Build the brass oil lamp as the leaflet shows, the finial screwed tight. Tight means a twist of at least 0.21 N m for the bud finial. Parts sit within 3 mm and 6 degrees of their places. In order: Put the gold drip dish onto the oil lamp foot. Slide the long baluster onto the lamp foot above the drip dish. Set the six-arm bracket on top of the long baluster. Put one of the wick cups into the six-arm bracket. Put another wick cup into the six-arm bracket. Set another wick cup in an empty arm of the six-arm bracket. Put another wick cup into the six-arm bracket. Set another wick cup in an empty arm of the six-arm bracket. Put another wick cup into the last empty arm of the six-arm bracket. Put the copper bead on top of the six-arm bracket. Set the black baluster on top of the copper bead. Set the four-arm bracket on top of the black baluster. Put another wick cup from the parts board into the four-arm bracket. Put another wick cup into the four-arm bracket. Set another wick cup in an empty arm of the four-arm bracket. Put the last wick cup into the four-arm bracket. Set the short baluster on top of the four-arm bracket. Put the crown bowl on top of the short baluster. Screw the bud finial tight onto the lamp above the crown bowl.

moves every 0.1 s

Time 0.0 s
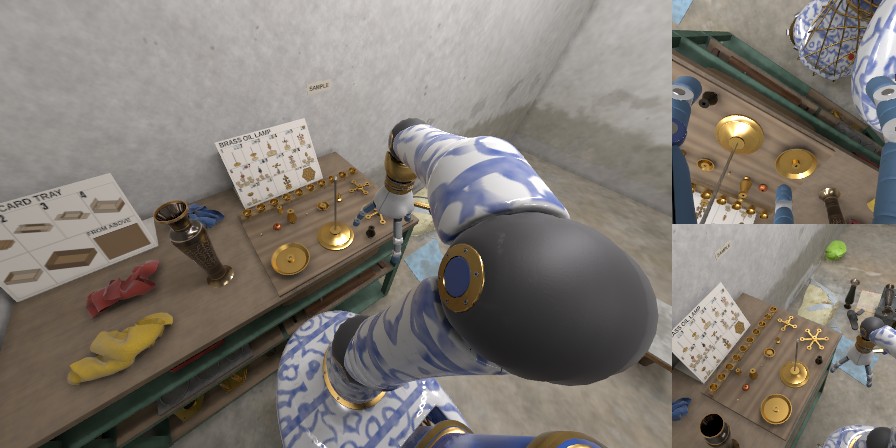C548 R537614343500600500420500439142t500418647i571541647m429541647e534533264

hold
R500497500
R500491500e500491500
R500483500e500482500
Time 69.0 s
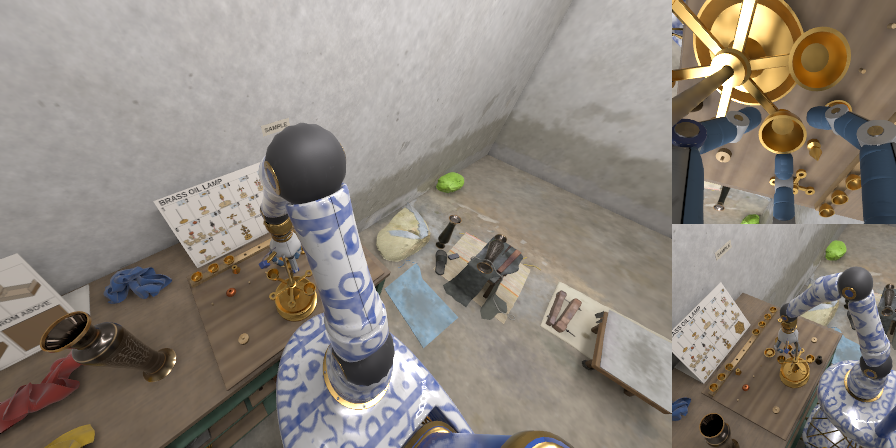C548 R466664351500600500449500586046t500469646i527516647m473516646e496539307

R500485500
R497480508500498500500
R491481524499494499500
R486486538497490498500
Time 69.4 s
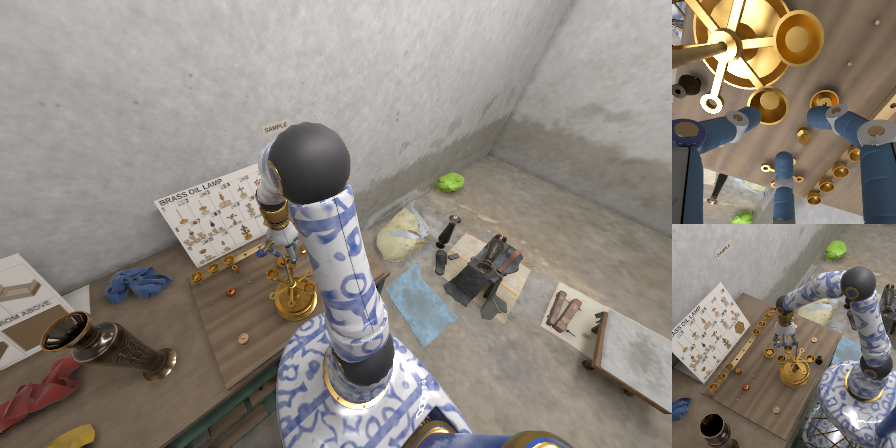C548 R464657357501600499444501583046t500469646i527516647m473516646e497539306

R484490546497488498500
R484496549497486498500
R485505549497484498500
R485515548498483498500e487535541
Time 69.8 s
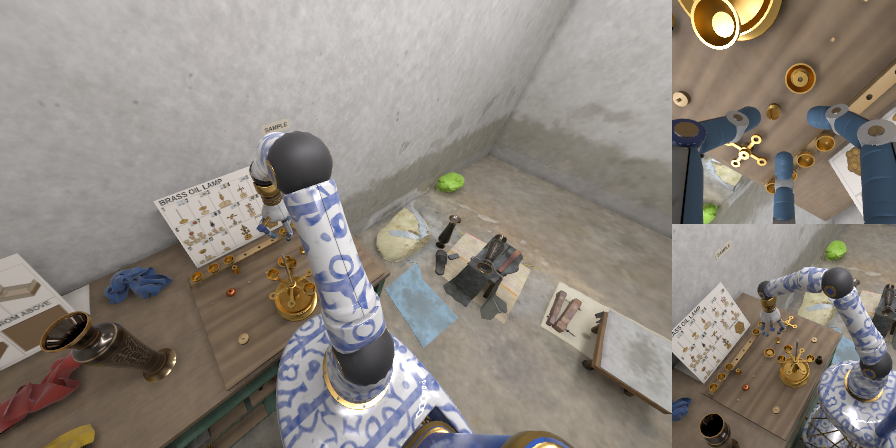C548 R457657378505600494427508568046t500469646i527516647m473516646e492549321

R486522546498483497500e487540540
R486525545498483497500
R486526545499484497500
R485527543500485497500
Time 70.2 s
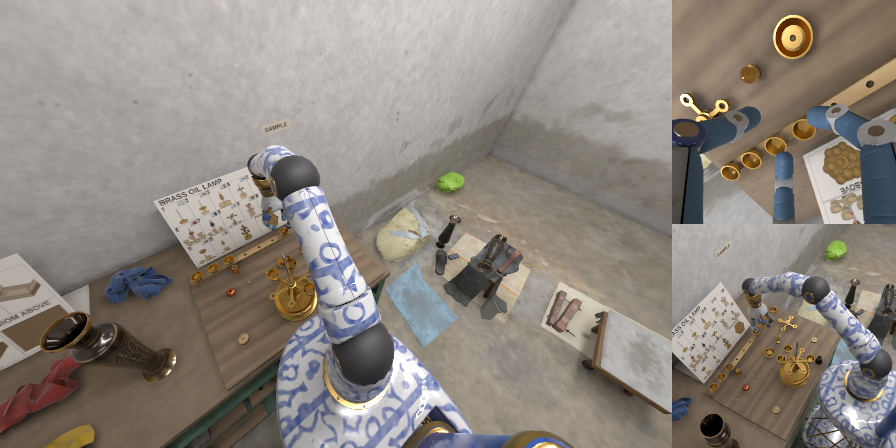C548 R451667397512599492413514548046t500469646i527516647m473516646e485569338

R485529541500486497500
R488530533500488498500
R492529520500491499500
R496521510501495499500
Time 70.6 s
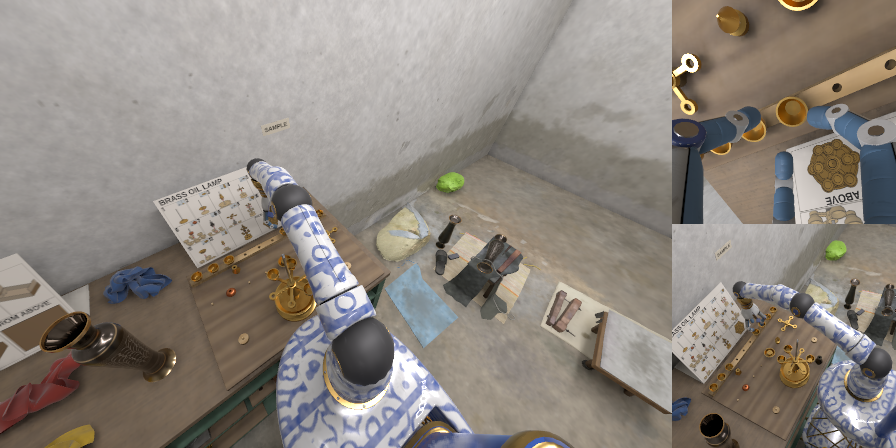C548 R447679409516598493408518533046t500469646i527516647m473516646e479594347

R498510504
hold
hold
R499510500
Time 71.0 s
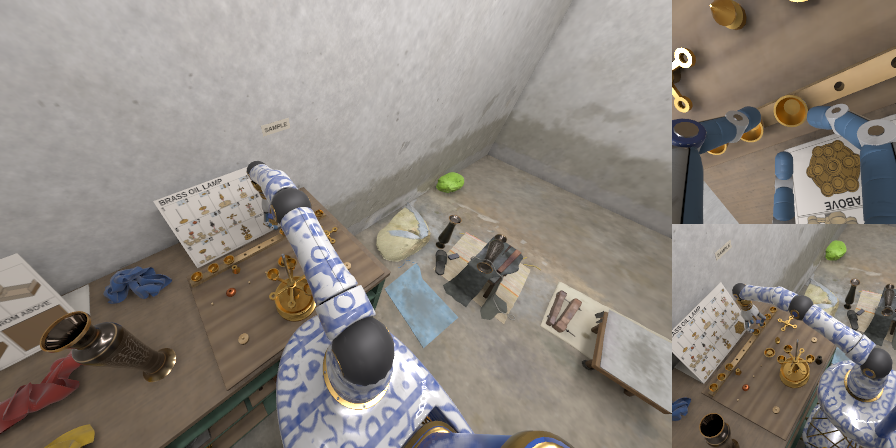C548 R446680410517598494407518533046t500469646i527516647m473516646e478597347

R499520500
R500525500
R500524500
R500519500
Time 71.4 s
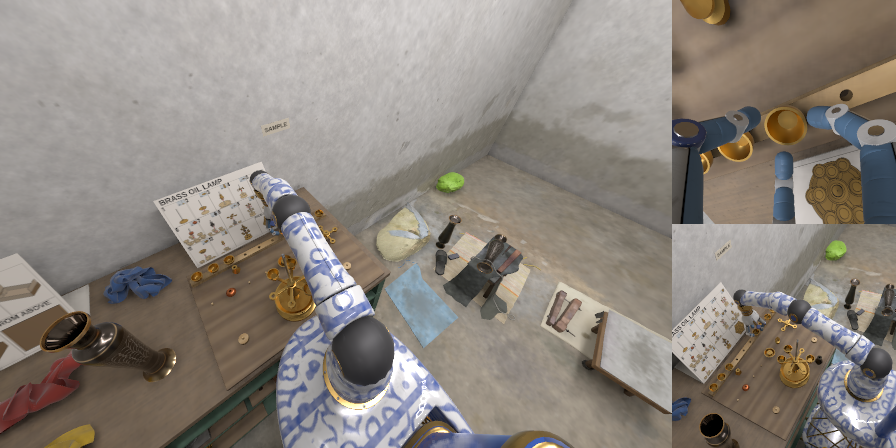C548 R446691410517598494407518533046t500469646i527516647m473516646e477603348

R500515500
R500508500
R500502500
hold
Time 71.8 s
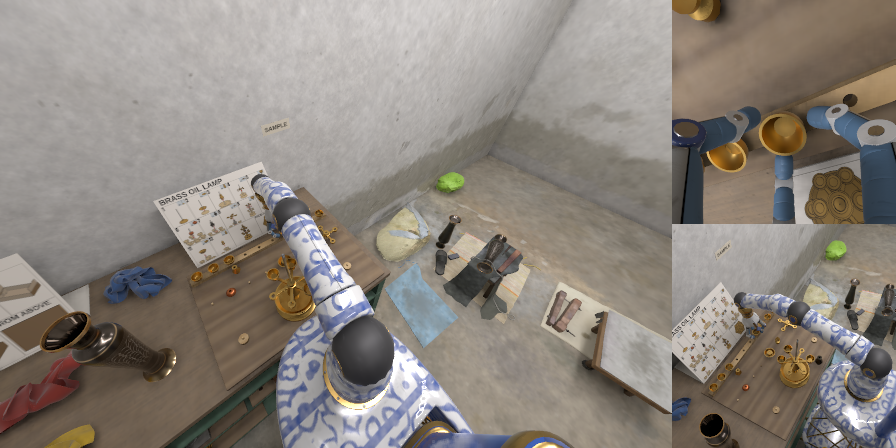C548 R446694410517598494407518533046t500469646i527516647m473516646e477606348

Rt500502500i498499500m502499500
Rt500504500i496498500m504498500
Rm504498500
Rt500504500i496498500m504498500
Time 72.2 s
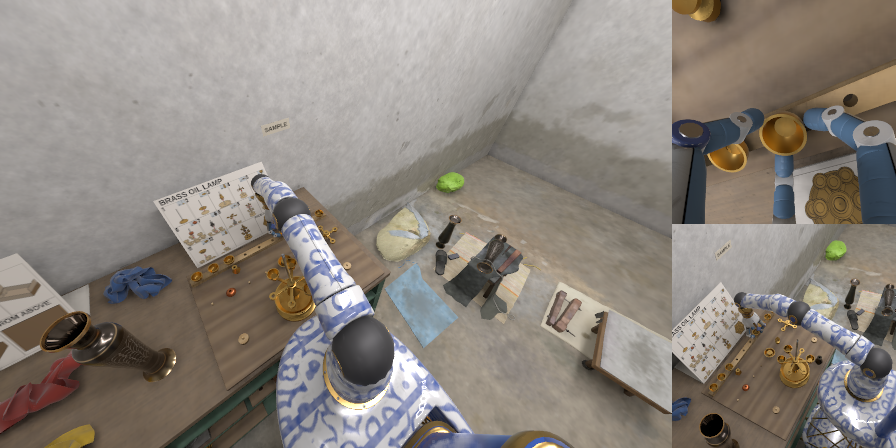C548 R446694410517598494407518533039t500472646i524514647m476514646e477605348

Rt500504500i496498500m504498500
Rt500504500m503498500
Rt500502499i496497498m504498498
Rt500505498i491495496m508495496
Rt500509496i487493494m512493494
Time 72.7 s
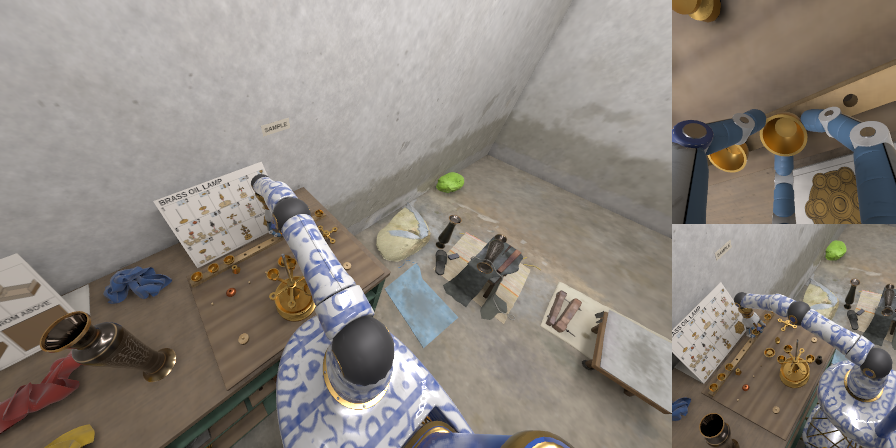C548 R446694410517598494407518533034t500474646i522512646m478512646e477605348

Ri488493495
hold
hold
R500494500
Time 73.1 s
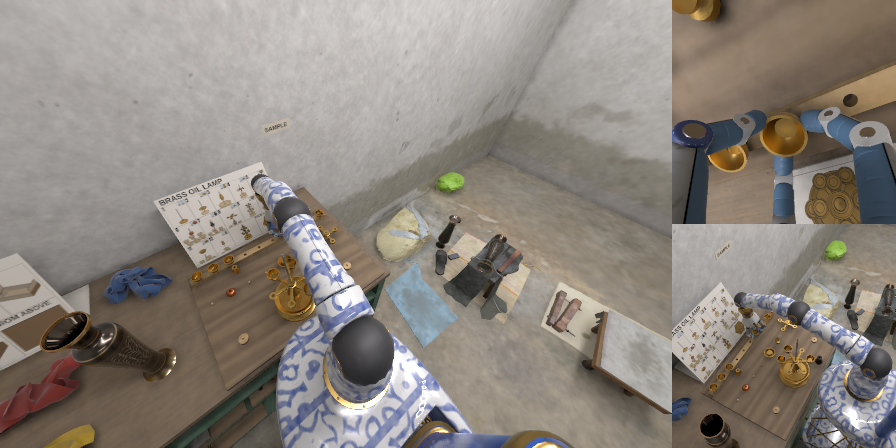C548 R446694410517598494407518533033t500475646i521512646m479512646e477605348

R500487500m511494496
R500481500
R500477498
R502473487500499500500
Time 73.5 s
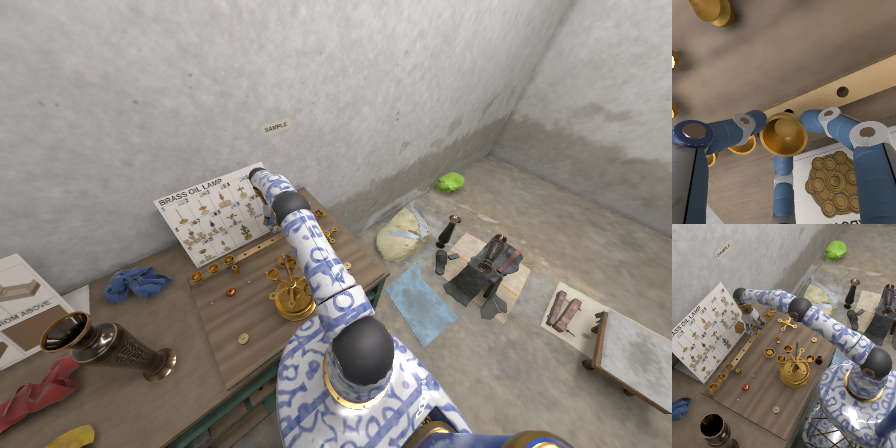C548 R446686409517598494407518533034t500475646i521512646m478512646e478600348

R504472474500498500500
R504471464500497500500
R503471458499497500500
R501471456499497500500
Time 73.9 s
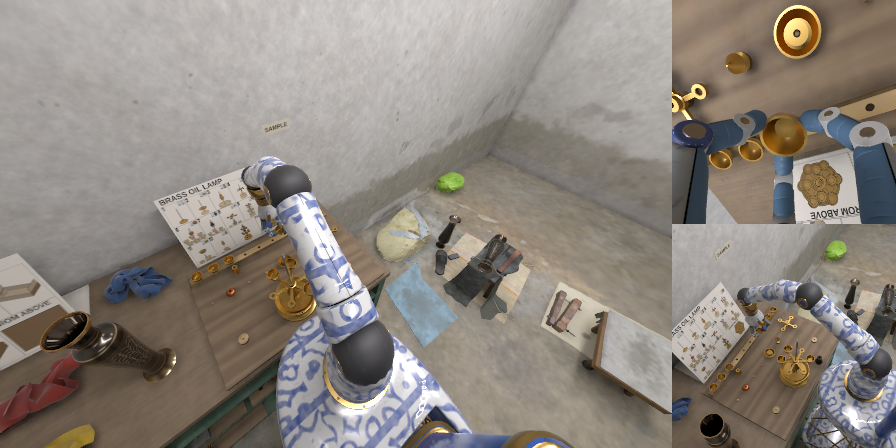C548 R448673393516599496406517529033t500475646i521512646m478512646e480575340

R499473455499497499500
R497475454499497499500
R496476453499497499500
R496478452499496500500
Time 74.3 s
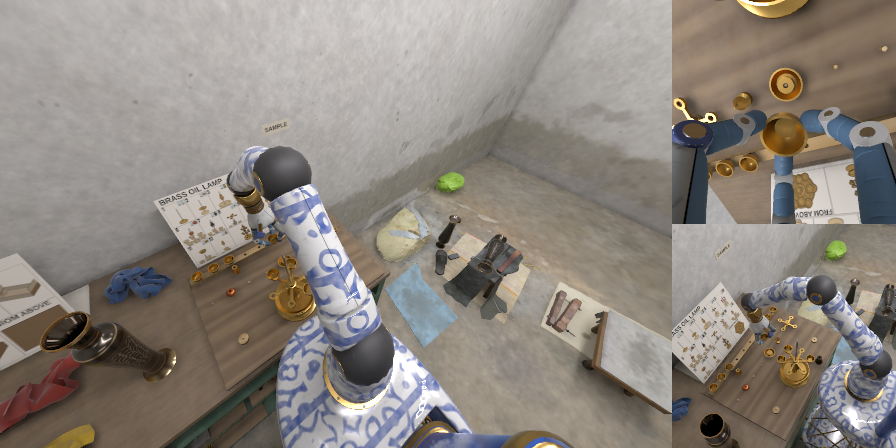C548 R447664376517599497405517525033t500475646i521512646m478512646e483558327

R497479452499496500500
R497480452499496499500
R498482451499496499500
R500484450499496499500
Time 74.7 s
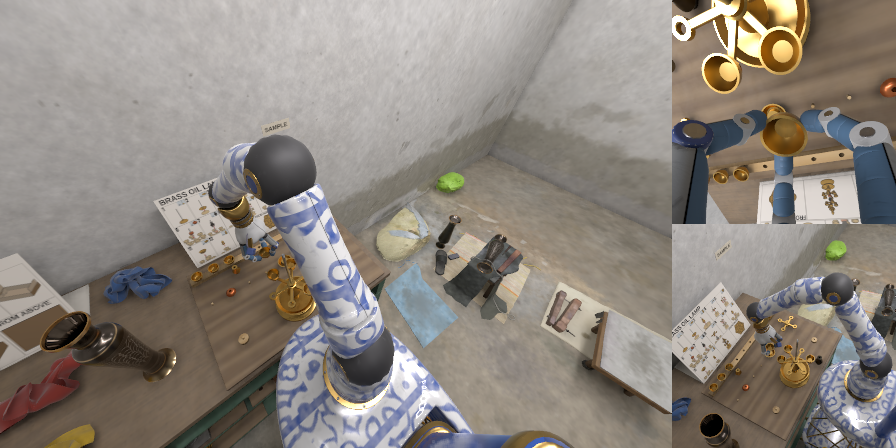C548 R446655352517599498403517518033t500475646i521512646m478512646e486546313

R502485450499497500500
R507488450498497500500
R513491451498496499500
R522495455499496499500
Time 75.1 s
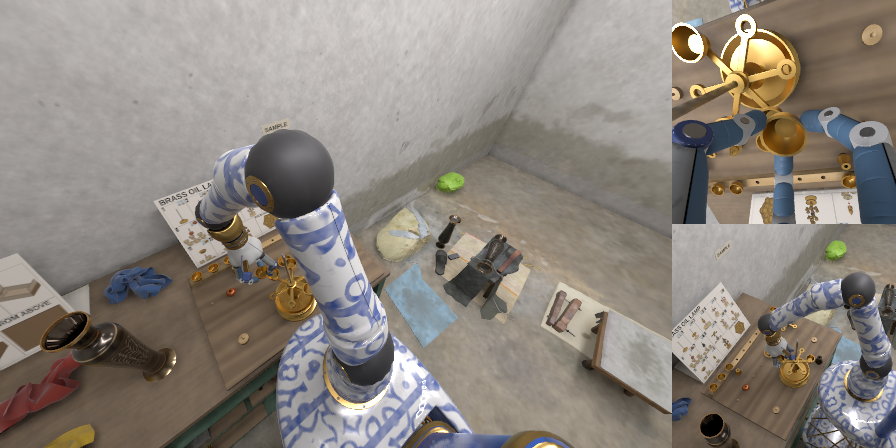C548 R451650331517598498402517513033t500475646i521512646m478512646e493538300

R530499459499497500500
R537504468499498500500
R541510477499498499500
R533514487499498499500
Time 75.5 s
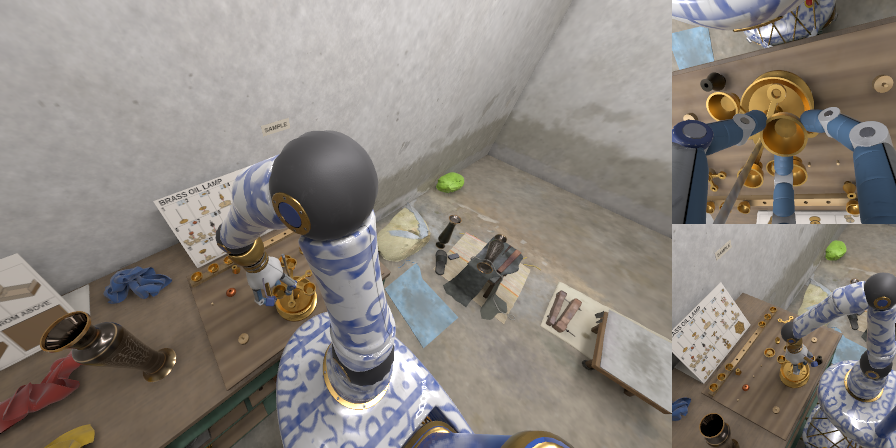C548 R467653319517599499402517509033t500475646i521512646m478512646e502533289

R522515494i489494495m512495495
R511510498
R504503500500499500500
hold
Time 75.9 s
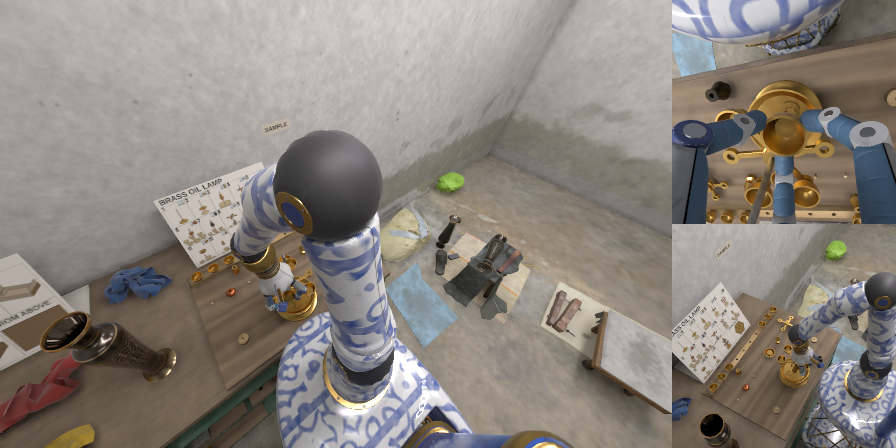C548 R471656318517599499402517508033t500475646i521512646m479513646e504532288

hold
R500507500
R501514499500500501500
R500514500
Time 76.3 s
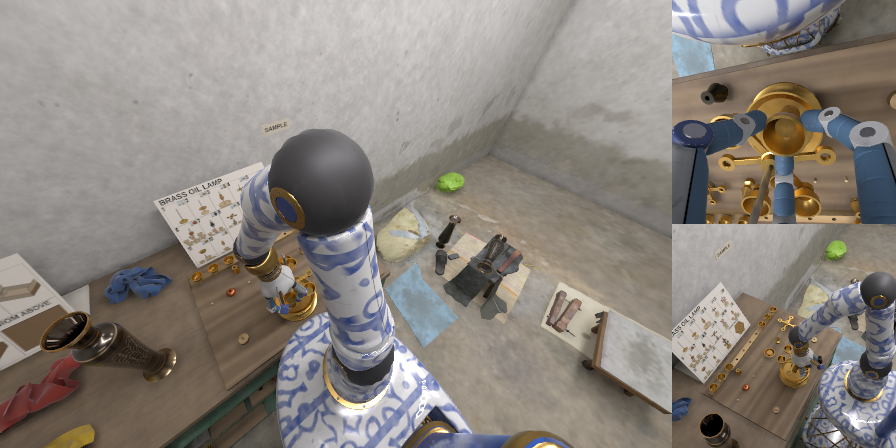C548 R471660318517599499402517508033t500475646i521512646m479513646e502533290

R500511500501500501500
R500511500
R500509500
R500505500
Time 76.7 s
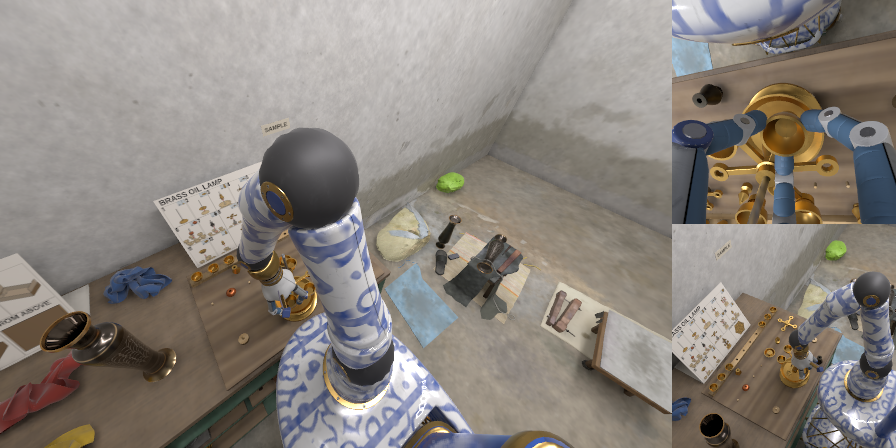C548 R471665318516599499402516508033t500475646i522512646m479513646e499534294

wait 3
Rt500504499i494497498m506497498
R500500500t500501500i499500500m501500500
Rt500499500i501500500m499500500
Rt500498500i501501500m499501500
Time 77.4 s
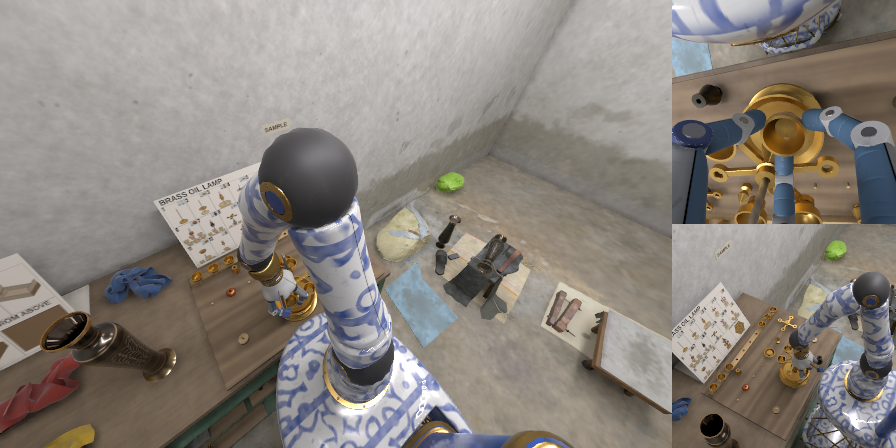C548 R471665318516599499402516508038t500473646i523513646m477514646e499534294

Rt500498500i502501500m498501500
Rt500497500i502501500m498501500
Rt500498500i502501500m498501500
Rt500498500i503502500m497502500
Rt500498500
Rm498501500
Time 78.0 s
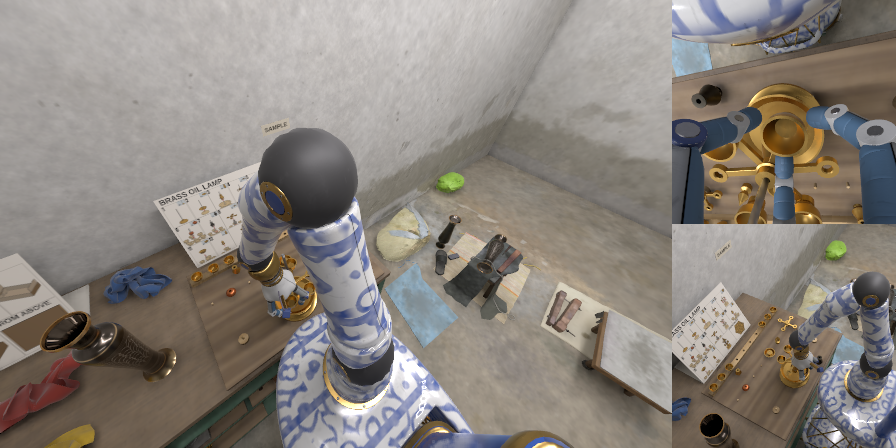C548 R471665318516599499402516508045t500469646i527515647m474516646e499534294

R500494500
R500485500
R491479501
R474479502
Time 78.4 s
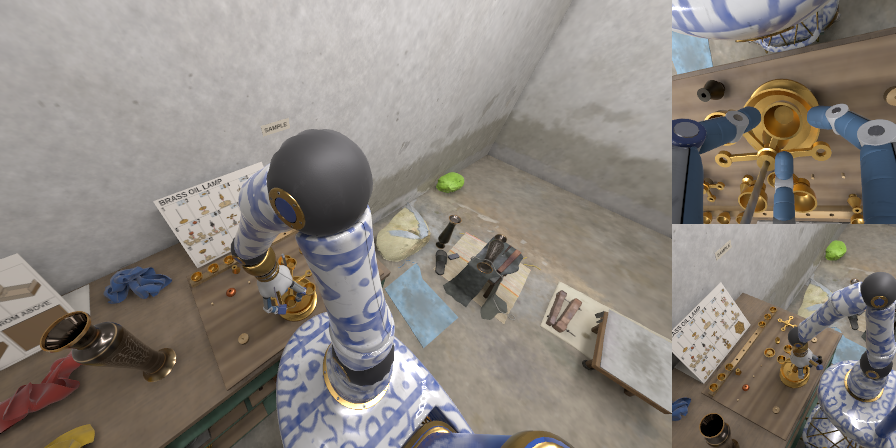C548 R469659318516599500402516508046t500469646i527516647m473516647e501533290

R459483506
R451488510
R450496517
R454506525
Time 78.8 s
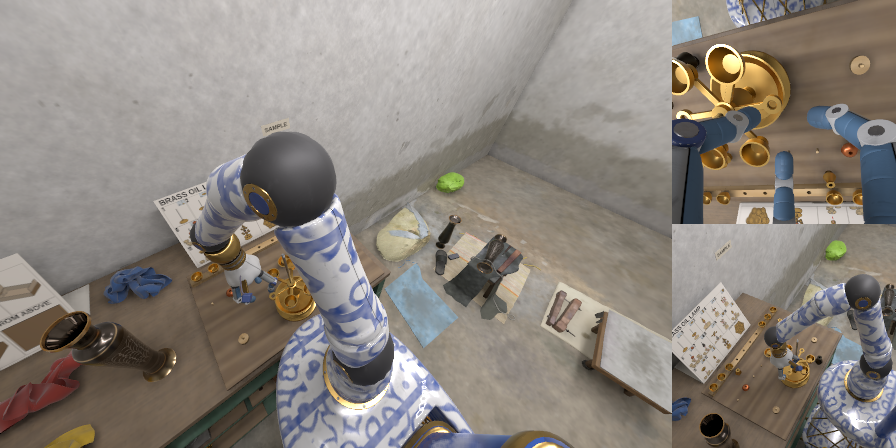C548 R447654323517599499402517508046t500469646i527516647m473516647e493536296

R460514533500500501500
R465520538
R468523540500499502500
R469524540501498503500
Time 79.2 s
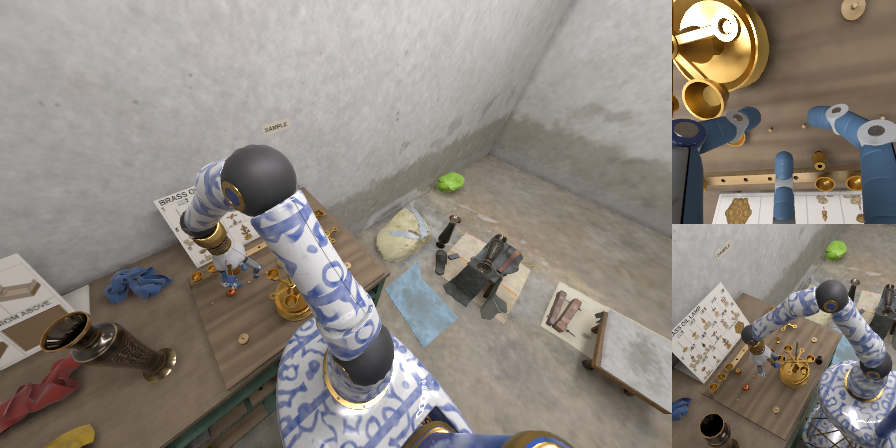C548 R432663339516599498402516507046t500469646i527516647m473516647e480548310

R469523540501496504500
R467521539501495506500
R466519539501494507500
R464518538501494506500
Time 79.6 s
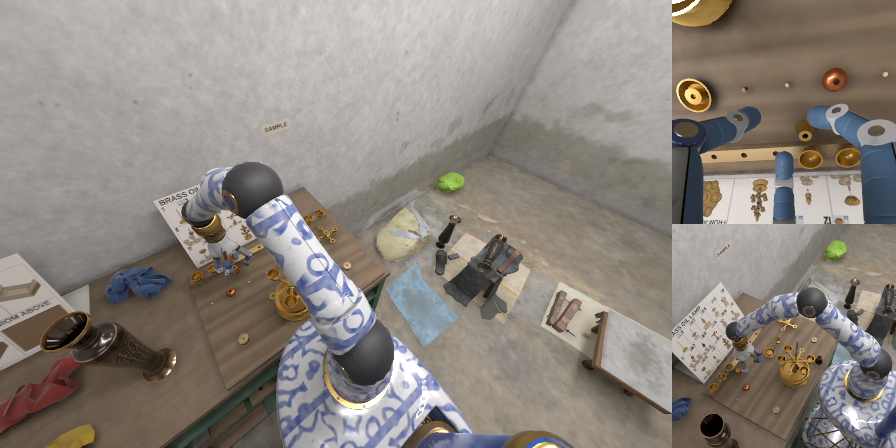C548 R419671354510599499400510500046t500469646i527516647m473516647e471561321

R463517537501494506500
R461517536501494506500
R464515531501495506500
R471512524501496505500
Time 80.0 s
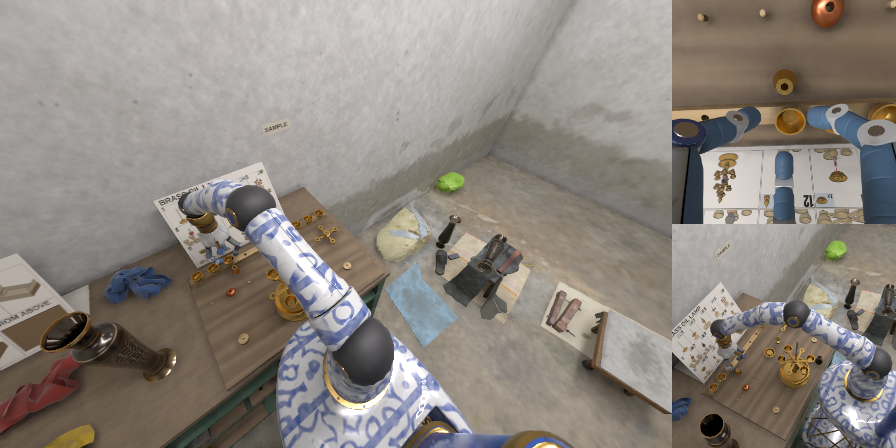C548 R402678368503600499400503492046t500469646i527516647m473516647e463580329

R482508515
R492504507
hold
hold
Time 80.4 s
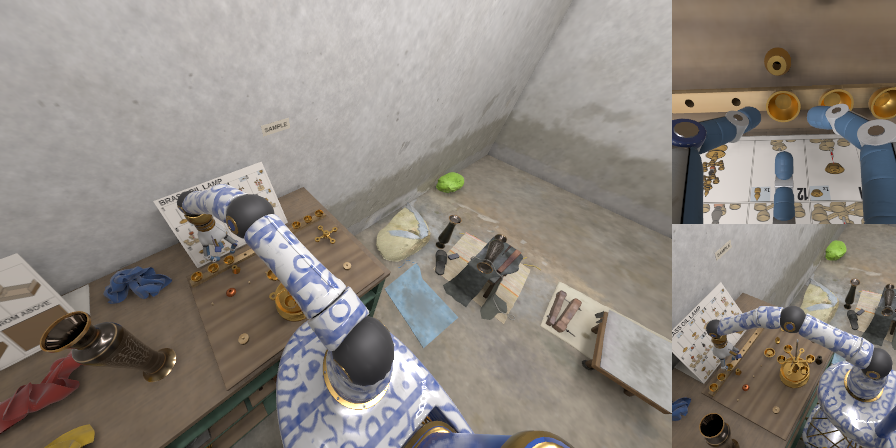C548 R397680372501600500400501491046t500469646i527516647m473516647e460587331

hold
R500510501
R500521501
R500525500
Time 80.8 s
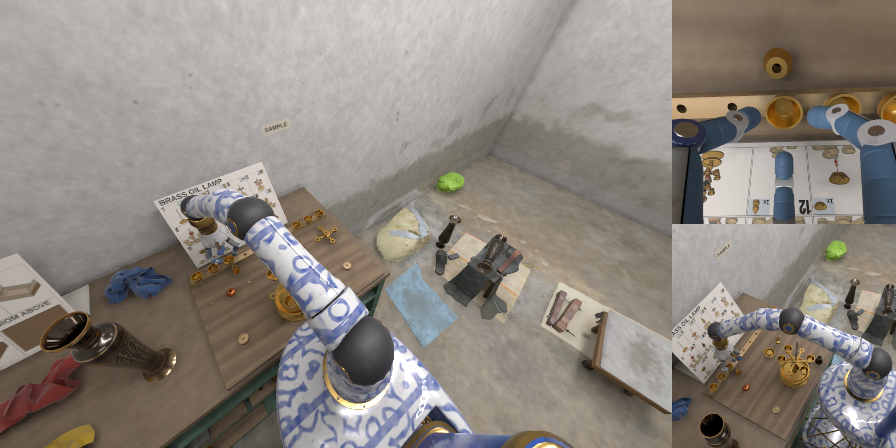C548 R397685372501600500400501491046t500469646i527516647m473516647e460590331

R501523500
R501520500
R500515500
R500508500
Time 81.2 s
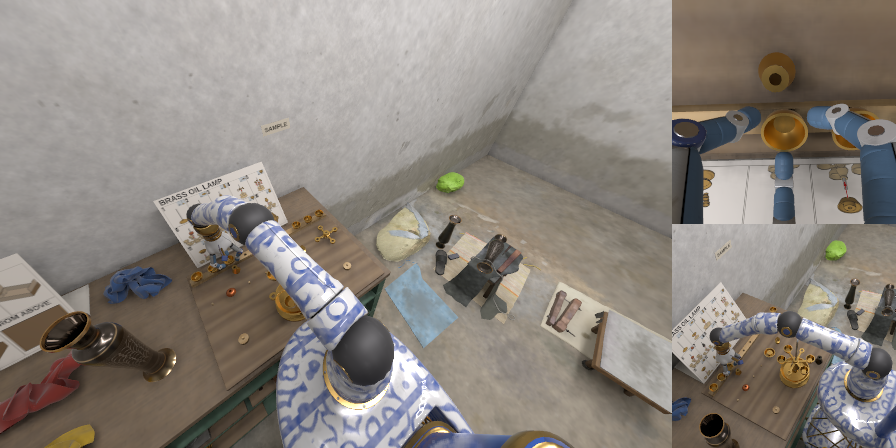C548 R398693372501600500400501491046t500469646i527516647m473516647e459595332

R500502500
hold
Rt500502500i498499500m502499500
Rt500504500i496498500m504497500
Ri496498500
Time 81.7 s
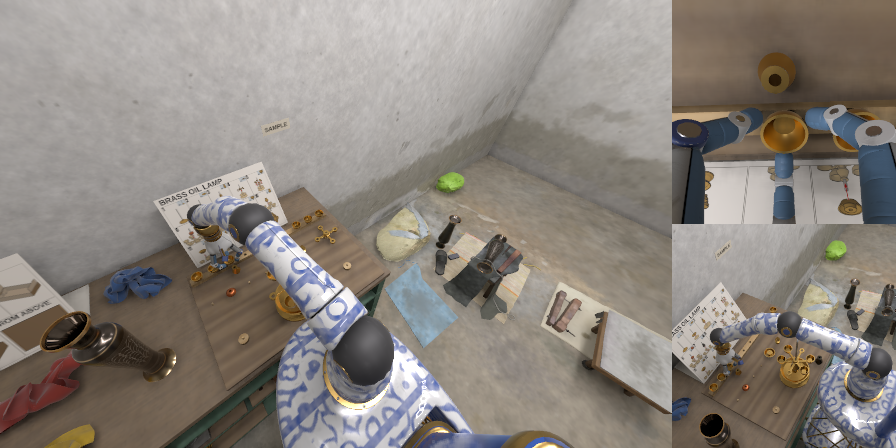C548 R398694372501600500400501491041t500472646i525514647m475514647e459595332

Rt500504500i496498500m504498500
Rt500504500i496498500m504498500
Rt500499500i499499499m501500499
Rt500502499i495497498m504497498
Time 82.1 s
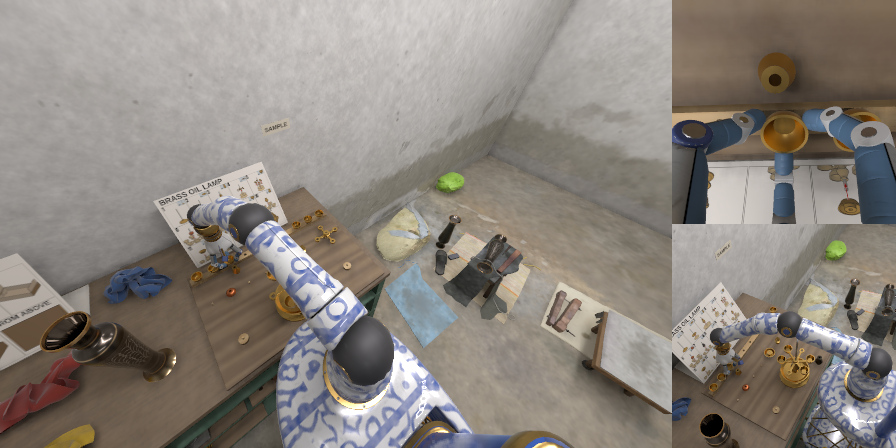C548 R398694372501600500400501491037t500473646i523513647m478513646e459595332

Rt500506497i491494496m508495496
Rt500509497i490494496m510495496
hold
Rt500505498i493495497m506497498
hold
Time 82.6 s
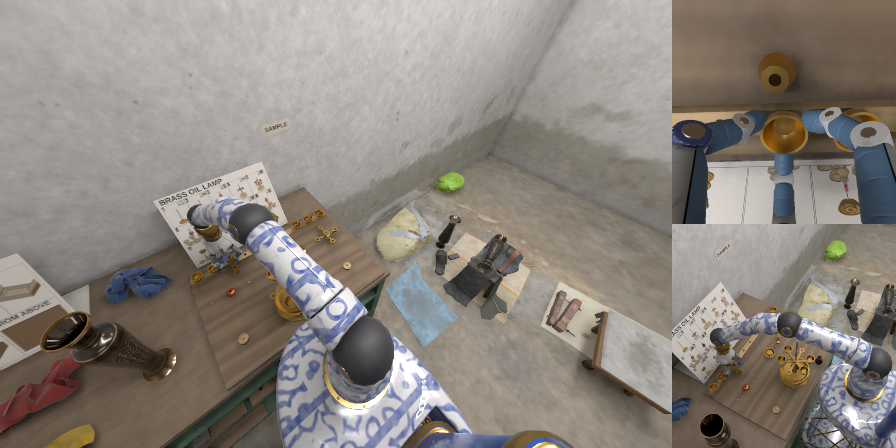C548 R398694372501600500400501491034t500474646i522513646m479512645e459595332

hold
R500493500
R500487500
R500481500
